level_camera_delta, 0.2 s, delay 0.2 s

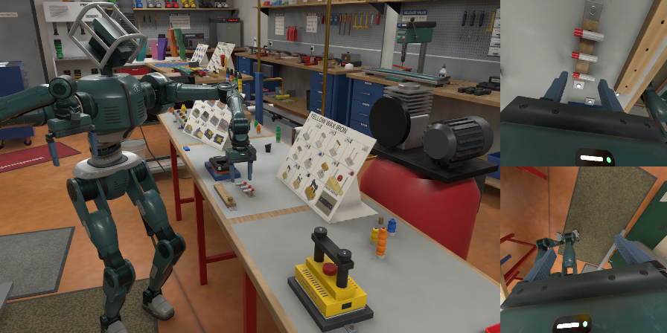R -529 390 1119, 0 100 0, -65 0 -76, 110. L -40 587 1413, 0 100 1, -96 0 -30, 57. Base. Camera 622, 0 36 93, 100 1 0

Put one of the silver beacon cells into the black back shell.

R500500500 L499510499500500500500 B500500500
